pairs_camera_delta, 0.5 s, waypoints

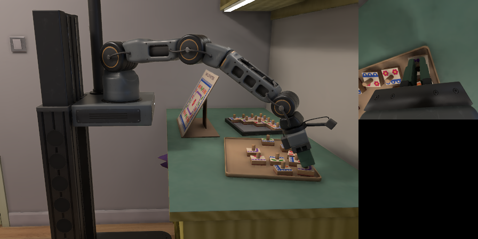R 391 127 949, 39 92 10, -30 23 -93, 11. Base. Camera 406, 0 -97 -24

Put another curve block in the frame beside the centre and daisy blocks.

position x=+0 y=-63 z=+38 rotation rx=-0.1 ry=-3.5 rz=-1.0 grip=-11 | base forward=+0 left=+0 turn_left=+0.0
